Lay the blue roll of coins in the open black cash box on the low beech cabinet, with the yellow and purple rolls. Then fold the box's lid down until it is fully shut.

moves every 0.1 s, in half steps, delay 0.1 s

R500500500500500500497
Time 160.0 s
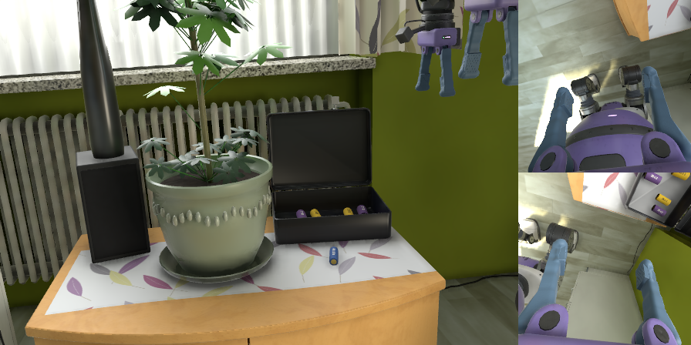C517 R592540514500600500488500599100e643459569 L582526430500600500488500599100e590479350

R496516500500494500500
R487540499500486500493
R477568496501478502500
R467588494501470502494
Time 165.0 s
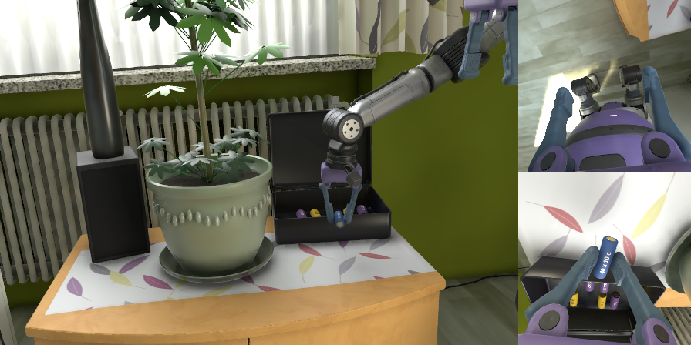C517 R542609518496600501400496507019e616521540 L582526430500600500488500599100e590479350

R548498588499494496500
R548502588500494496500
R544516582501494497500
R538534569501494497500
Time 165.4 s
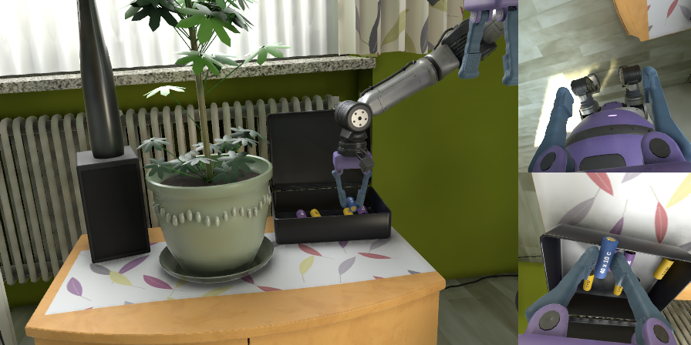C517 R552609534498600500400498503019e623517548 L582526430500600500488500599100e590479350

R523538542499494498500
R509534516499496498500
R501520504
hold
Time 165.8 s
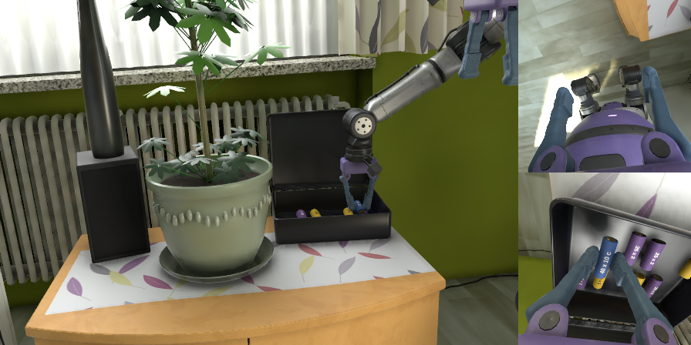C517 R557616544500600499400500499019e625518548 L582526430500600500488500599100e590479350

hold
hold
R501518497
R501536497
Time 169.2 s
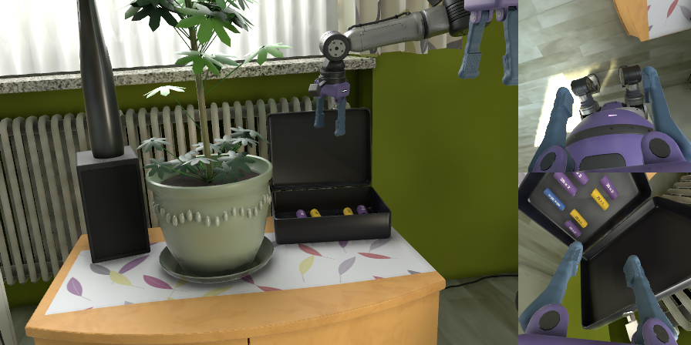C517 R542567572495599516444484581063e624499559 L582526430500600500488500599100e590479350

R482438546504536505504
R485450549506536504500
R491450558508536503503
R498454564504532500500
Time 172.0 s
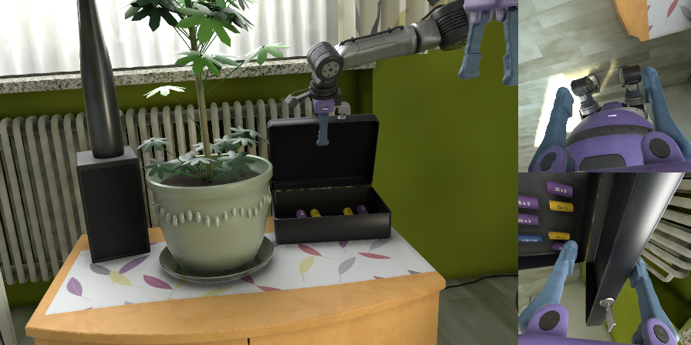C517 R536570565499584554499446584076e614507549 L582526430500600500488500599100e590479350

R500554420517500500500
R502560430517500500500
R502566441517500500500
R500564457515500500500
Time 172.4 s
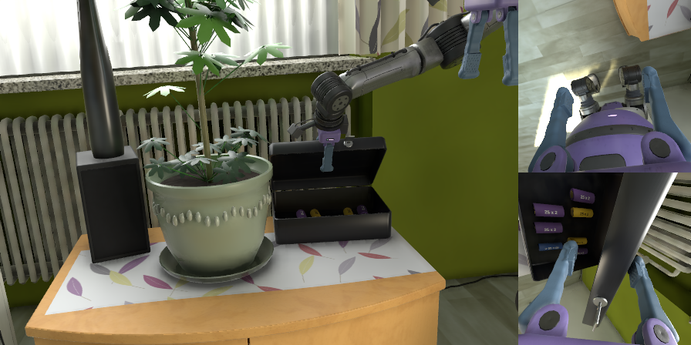C517 R537583546499575566499434575076e608519534 L582526430500600500488500599100e590479350

R499558470511500500500
R500556478
R501556480
R501546482
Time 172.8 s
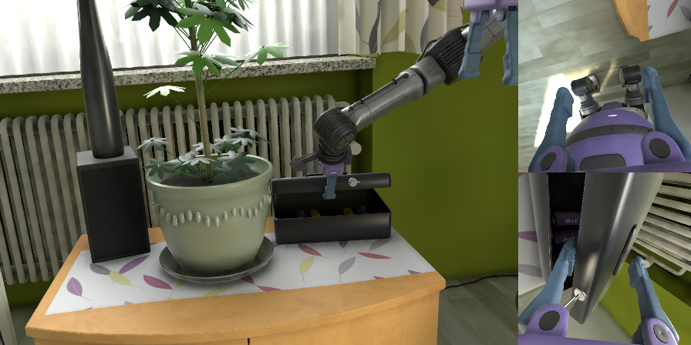C517 R537597539500571571499429571076e605525523 L582526430500600500488500599100e590479350

R500532483
R500520483501498502500
R500516483
R500518485
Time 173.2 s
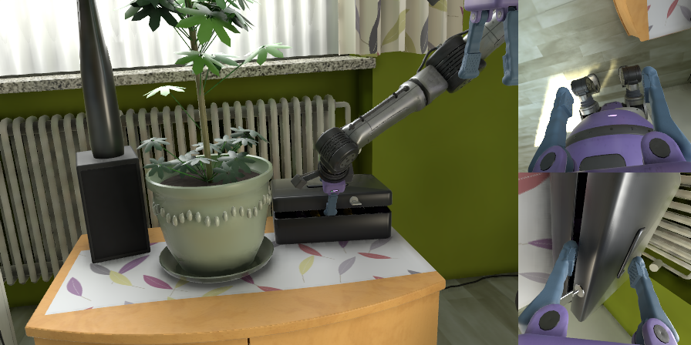C517 R537603536499570571499429570076e604527519 L582526430500600500488500599100e590479350

R501522487
R501522491
R500520496
R500518500
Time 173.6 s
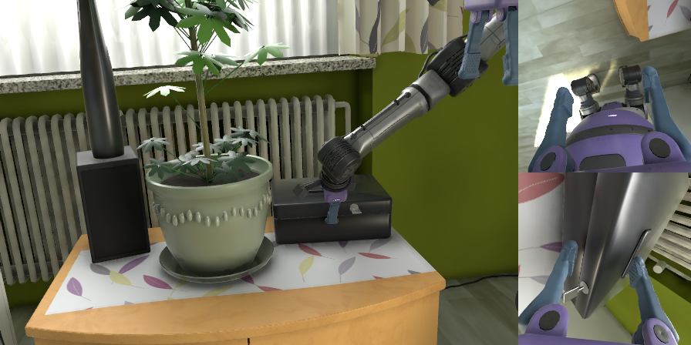C517 R537608533499570571499429570076e603528513 L582526430500600500488500599100e590479350

R500518500
hold
hold
hold
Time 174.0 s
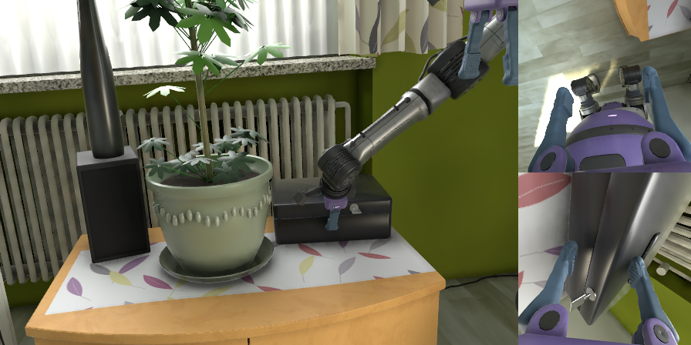C517 R537611533499570571499429570076e602529511 L582526430500600500488500599100e590479350

R498482486500500500505
R500460472497500499513
R502434467489502500500e509482555
R503416469480502499508
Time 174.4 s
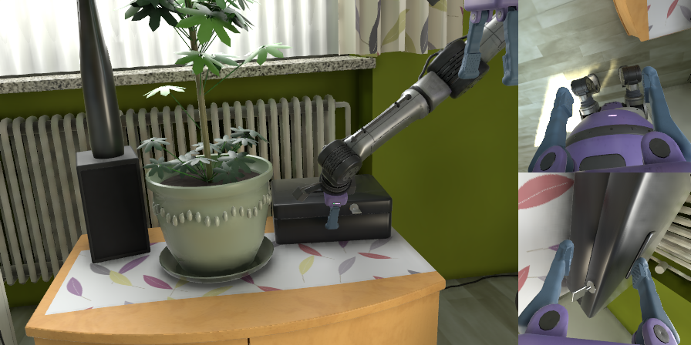C517 R537607530499571570499430571089e603528514 L582526430500600500488500599100e590479350

R501410471474500500500
R500414474473500498503
R500434483480500497500
R500458489487500499500
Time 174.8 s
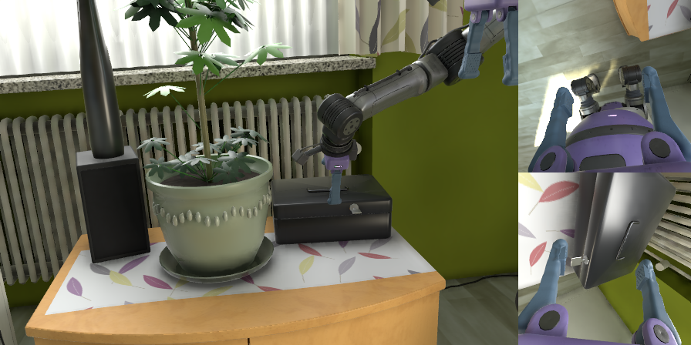C517 R537586523499583555499445583100e607522530 L582526430500600500488500599100e590479350

R500480496493500499500
hold
hold
hold
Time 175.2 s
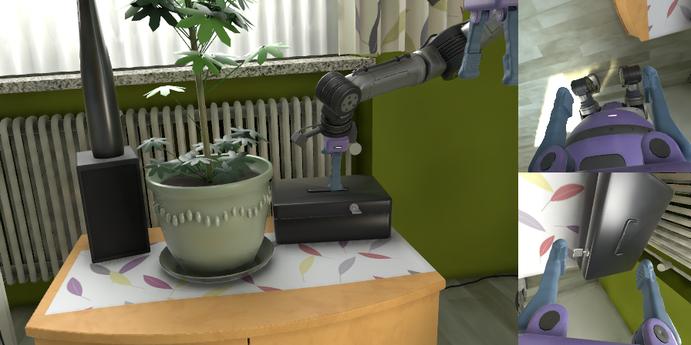C517 R537582522499586552498448586100e607521531 L582526430500600500488500599100e590479350

hold
hold
hold
hold
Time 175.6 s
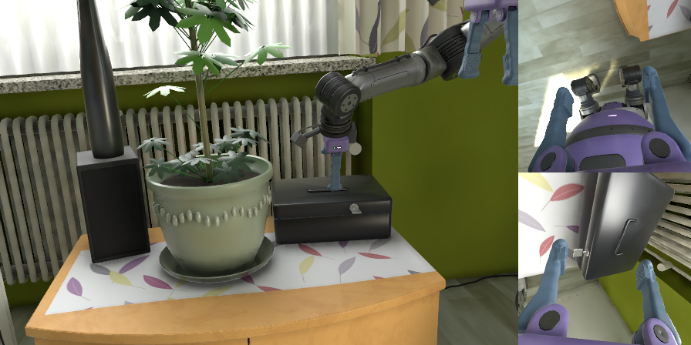C517 R537582522499586552498448586100e607521531 L582526430500600500488500599100e590479350

hold
hold
hold
hold
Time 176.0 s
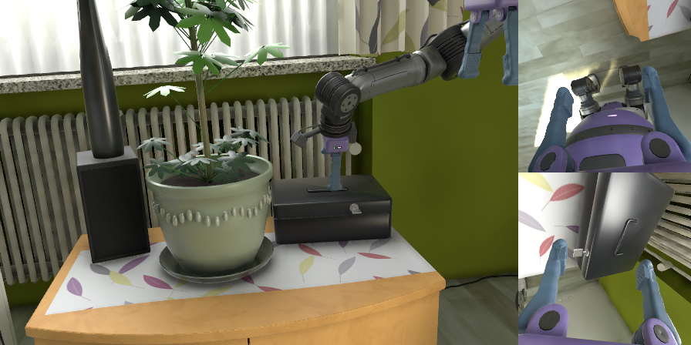C517 R537583522499586552498448586100e607521531 L582526430500600500488500599100e590479350

done
